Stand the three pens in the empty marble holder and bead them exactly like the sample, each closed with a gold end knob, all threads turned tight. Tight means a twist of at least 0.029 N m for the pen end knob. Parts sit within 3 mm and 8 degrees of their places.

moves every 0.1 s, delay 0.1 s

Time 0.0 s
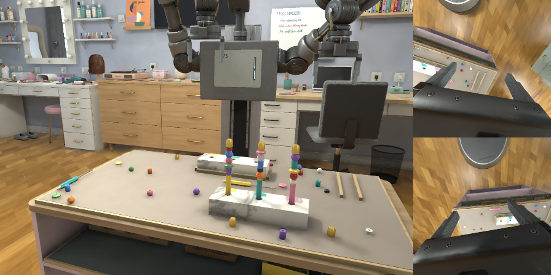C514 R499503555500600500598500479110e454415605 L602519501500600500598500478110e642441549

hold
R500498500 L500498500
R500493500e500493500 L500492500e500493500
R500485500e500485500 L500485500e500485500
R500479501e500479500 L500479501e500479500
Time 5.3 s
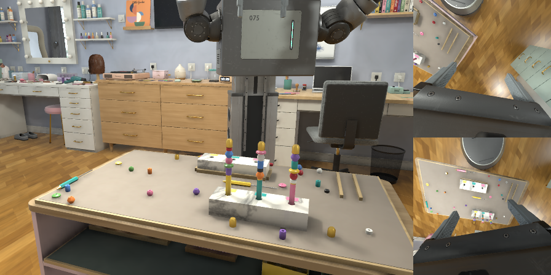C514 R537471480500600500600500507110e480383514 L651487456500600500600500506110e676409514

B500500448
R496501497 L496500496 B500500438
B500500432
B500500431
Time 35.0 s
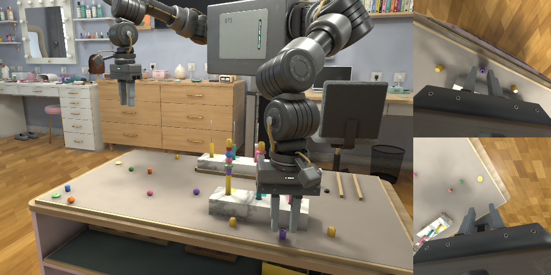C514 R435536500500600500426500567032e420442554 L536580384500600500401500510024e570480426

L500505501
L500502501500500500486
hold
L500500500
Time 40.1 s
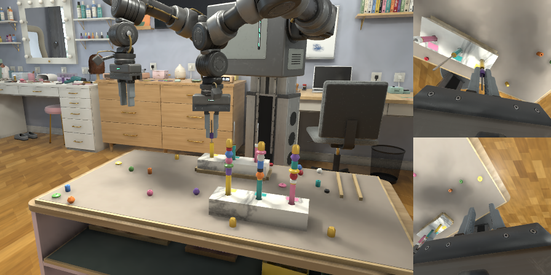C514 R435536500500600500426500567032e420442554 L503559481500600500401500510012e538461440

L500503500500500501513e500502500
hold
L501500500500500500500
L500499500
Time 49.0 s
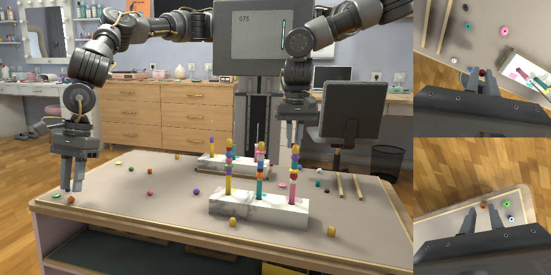C514 R417575422489597477410500543029e432479493 L561560468500600499400500509015e613463451

L469453502
L463458502
L459468503
L462485503
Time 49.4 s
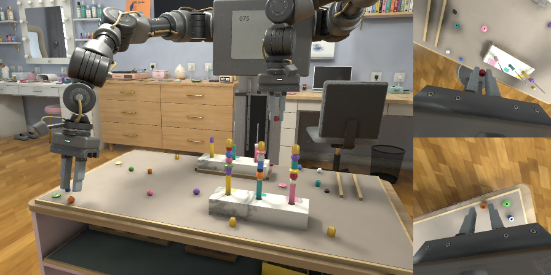C514 R417575422489597477410500543029e432479493 L547541469501600500400501509015e602449454

L471501501
L485506500
hold
hold
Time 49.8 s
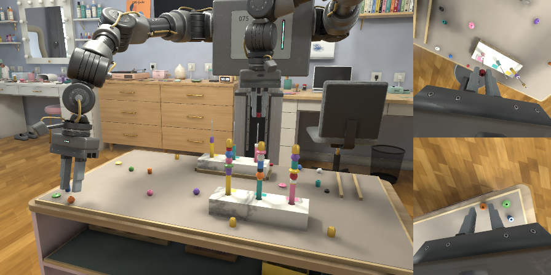C514 R417576422489597477410500543029e432479493 L536540470501600500400501509015e591447457

hold
R499510501 L499505499
R498520501 L499510498
R498519501 L499511498
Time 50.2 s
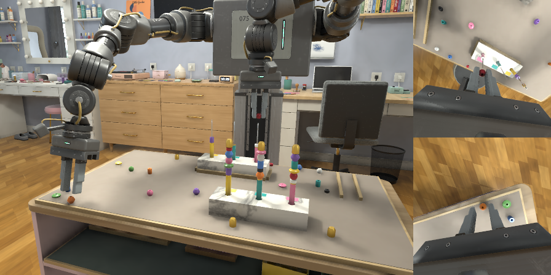C514 R417578423489597478410500543029e432480492 L537541469500600500400501509015e591448457

R499511500 L500509499
R501504500 L500510500
R501502500500500500485 L500513501
L500517500
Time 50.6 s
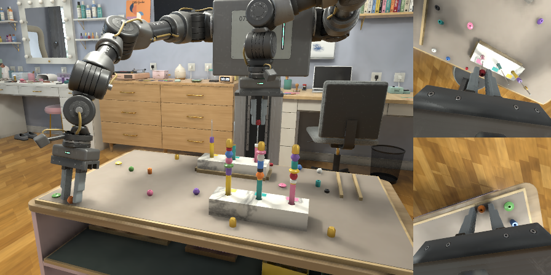C514 R416582423489597477410500543029e434484492 L536546469501600500400501509015e590452456

L500520500e497512499
L500522500e497512499
L500521500
L500517500
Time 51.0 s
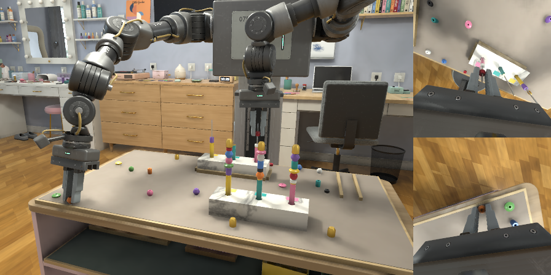C514 R416583423489597478410500543017e434485492 L536554469501600500400501509015e589457456

L501512500
L500507500
L500503501500500501512
hold
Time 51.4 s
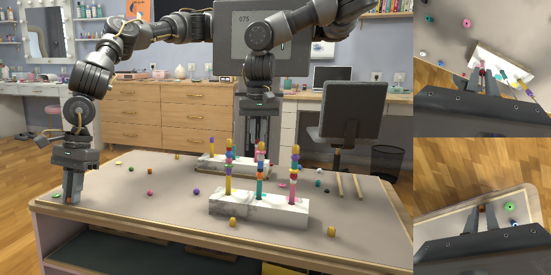C514 R416583423489597478410500543017e434485492 L536559469500600500400500509015e588461456

L500500500500500500500
hold
hold
hold
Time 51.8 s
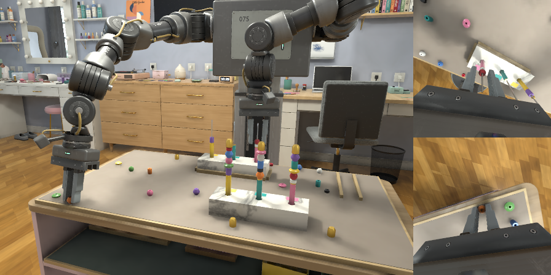C514 R416583423489597478410500543017e434485492 L536559469500600500400500509027e588462456

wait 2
R503488502 L501492497
R508475504 L501486493
R521465511 L501483483500501500500
R535464519500501500500 L501485472500503500500
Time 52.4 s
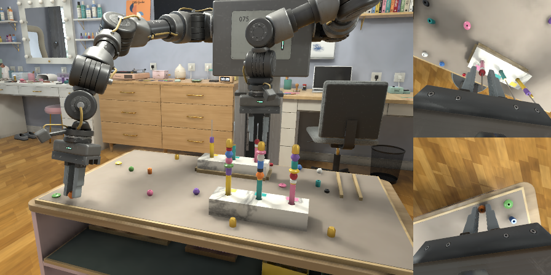C514 R418578423489597477410500543017e431480493 L536556467500600500400500509027e589459455

R544467523 L502488465500503500500
R548472525501502500500e492475507 L505494464500503500500
R549475526e499477502 L511500466500504500500
R551476526501502499500 L518505470500505500497
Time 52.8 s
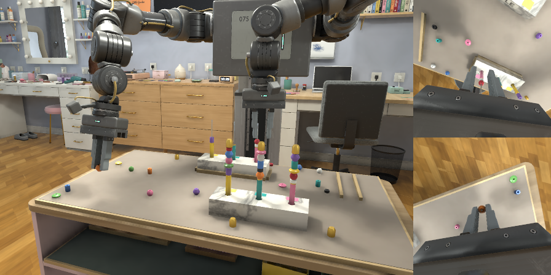C514 R435564432488597477410499544017e424468498 L537552454500600500401500513027e592456455

R551477527501503499500 L525511476499505500500
R551476526501503500500 L528514482499505500500
R551477527501503500500 L531518488500505500500e523506495
R552477527 L531519491500505500500
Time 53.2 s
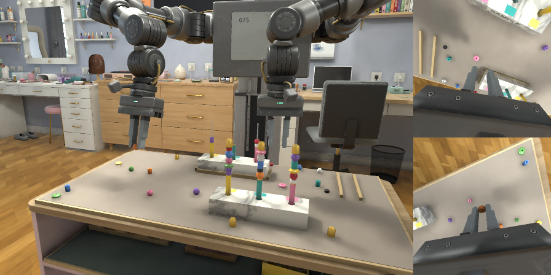C514 R456554443488597477412500547017e426460497 L547556443501600500402501521024e600458453

R552478526501502500500e528478483 L532520494500505500500
R551480527501503500500e536471482 L532521496500505500500
R552482527501503500500e542468482 L531520496500504500500
R553486528501503500500e550470482 L531520496500504500500
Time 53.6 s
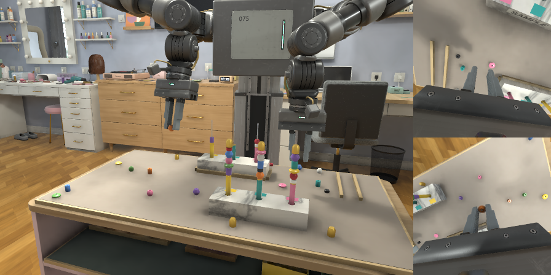C514 R478544454487597478414500550017e437450491 L560564440500600500404500528024e610461452

R553490529e553476483 L531519495500504500500
R554492529501502500500e558479485 L530519495500503500500
R554496528501502500500e563481488 L524516497500502500500
R552498528501502500500e562488491 L518511497
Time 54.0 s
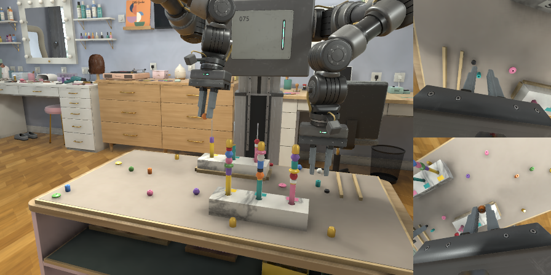C514 R501539466486597478415500553017e460439483 L573573438501600500406500533024e620466451

R543500524e549496494 L510506499499501500500
R530500516
R514500508 L499499500500500500500
R504500503
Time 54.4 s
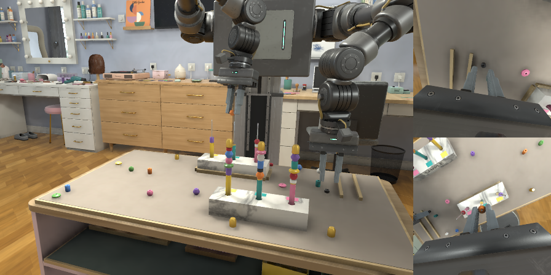C514 R519539476485597479416499555017e482436480 L579576438500600500406500535024e624468452

hold
hold
R499506496 L499511499
R497511493 L498520497
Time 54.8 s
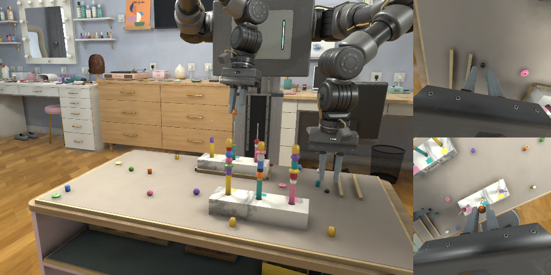C514 R520539477486597480416499555017e483436480 L578576437500600500406500535024e624468452

R497511494 L498519497
R499509497 L499511498
R500511500 L500505500
R501515501 L500502501500500500486
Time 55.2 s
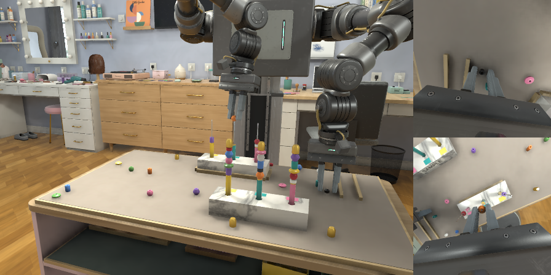C514 R519543474486597480416499555017e482440479 L578583436500600500406500535024e622473451

R501520501 L500501501
R500523500
R500524501
R501523501
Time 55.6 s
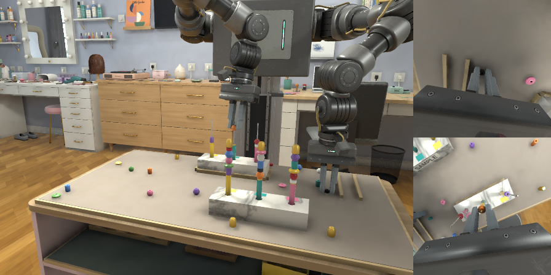C514 R520551475486597480416499555017e483447477 L578583437500600500406500535013e622474451

R500519501 L500500500500500500497
R500514500e503510498
R500508500
R500503500499500500512
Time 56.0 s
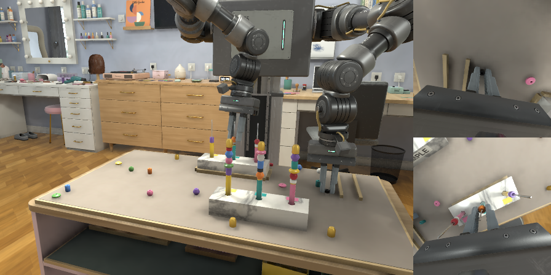C514 R520560475486597480416499555017e485454475 L578583436500600500406500535012e622474451

hold
R500500500500500500500
hold
hold
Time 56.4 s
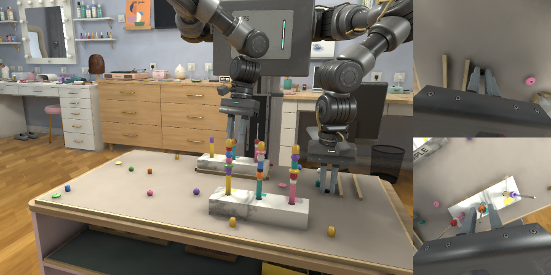C514 R520560475486597479416500555029e485455475 L578583436500600500406500535012e622474451

hold
hold
R495489495 L500492501
R489477488 L498482502
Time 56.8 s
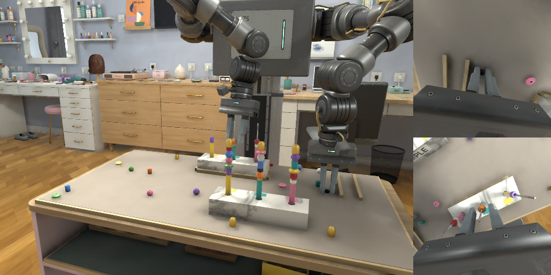C514 R520561475486597479416500555029e485455475 L578583436500600500406500535012e622474451

R478469477501499500500 L491472505499499500500
R468467466501497499500 L484466510500498500500
R462468460501497499500 L480466514500497500500
R460472459501497499500e458479516 L477469516500497500500
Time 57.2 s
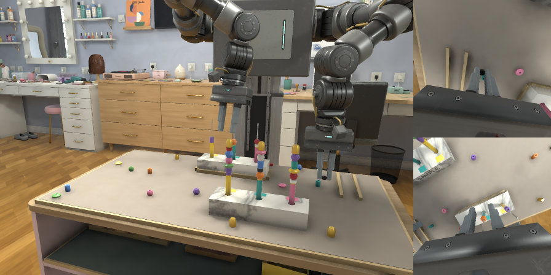C514 R511549465486597480415499553029e472445478 L574573439500600500406500533012e622466451

R455479461501496499500e459485517 L475471517500497500500
R449487466501496499495 L474473517501496500500e478479502
R443499473502496499500 L473474518501496500500e477479503
R441510481502495499500 L473473519500496500500e480484503
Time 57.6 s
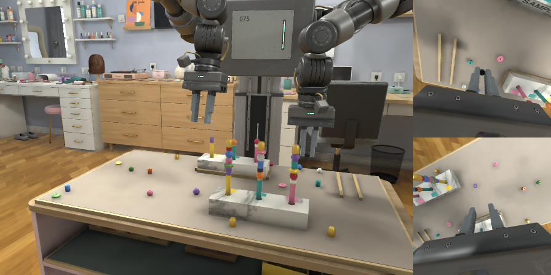C514 R492539449489598481413500549029e454439486 L564560446500600500404500528012e615458452

R441519488501495499500 L473473519500496500500e481486503
R443525492501495500500e458528516 L474474518500495500500e478484505
R443528495501495500500e460534517 L473475518500495500500
R441529496502495499500e464534518 L471477520501496500500
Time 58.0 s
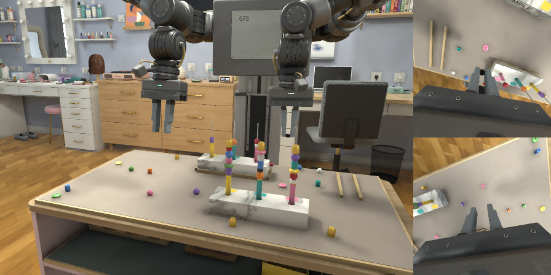C514 R467546443492598483409500542024e436446492 L553548454500600499402500522012e606450454

R442528496501496499500 L469479521501496500500
R443528496501496500500e477528515 L469483521500496500500
R444528496501496500500e482527513 L469487522500496500500
R443528496501496500500 L468491523500496500500
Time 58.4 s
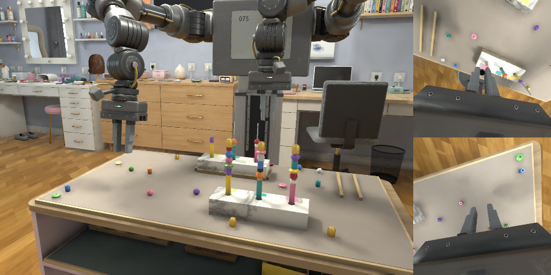C514 R445558441494599485407500537024e424460499 L541540461500600500401500516012e595445457

R443528495501496500500 L466498523500497500500
R445527496501497500500e497528501 L467503522500497500500
R455522497500498500500e499525500 L473506518
R468516497500499500500e503521499 L481506513500499500500
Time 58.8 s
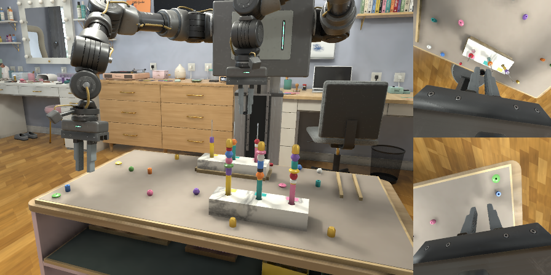C514 R417571439496599487405500531024e420471502 L525538472500600500401500510012e580445461

R484507497 L491503507
hold
R502499500
L501500500
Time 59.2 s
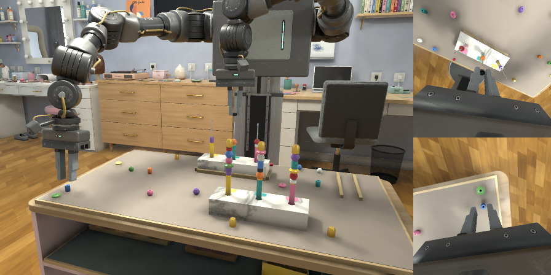C514 R408575439496599488405500530024e421476501 L520539476501600500400501510012e575447464

R500502500 L500501500
R500511500 L499506498
R500519501 L499510496
R500518501 L500511496
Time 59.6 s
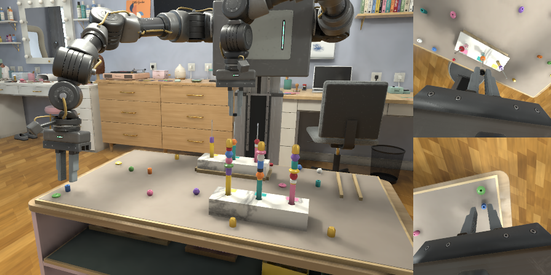C514 R408577439496599487405500530024e422478501 L520540476500600500400500509012e575447463

R501511500 L500509499
R500505500 L500509500
R500502501500500500485 L500511501
R500501501 L500515500
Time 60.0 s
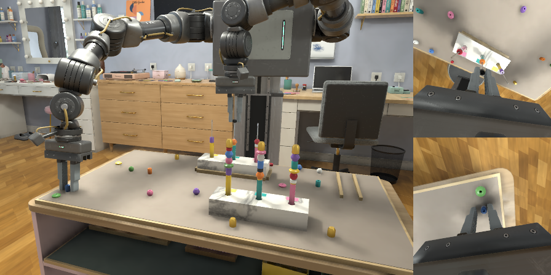C514 R408583439496599487405500530024e423482500 L520545475500600500400500510012e574451463

L500518500
L500518500
L500518501
L500515500
